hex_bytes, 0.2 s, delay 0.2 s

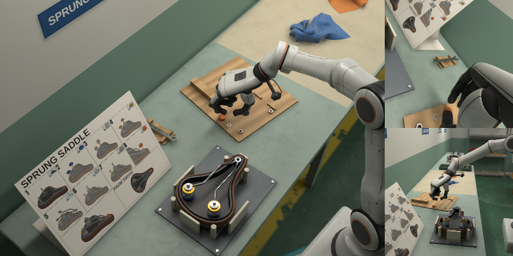R 120 1191 1036, -6 100 0, -99 -6 10, 6, tips 24 46 154, 25 87 156, 9 61 105, -14 57 94, -31 56 85. Base. Camera 1256, 0 77 63, 100 1 0

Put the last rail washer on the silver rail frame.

8057F983C800800800F45800800800800800800800800800800800800800800800800800800
